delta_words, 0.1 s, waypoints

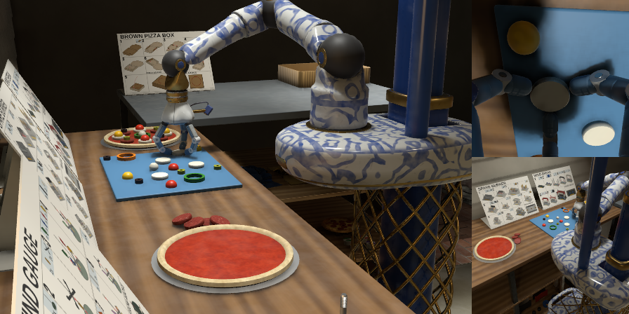R -162 445 1612, 1 100 1, -16 1 -99, 44, tips 0 -30 133, 26 15 133, -26 15 133. Base. Camera 459, 0 27 96, 100 1 0

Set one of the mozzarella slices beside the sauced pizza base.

R up 1 close 25t500507500i496497500m505497500 B500500500
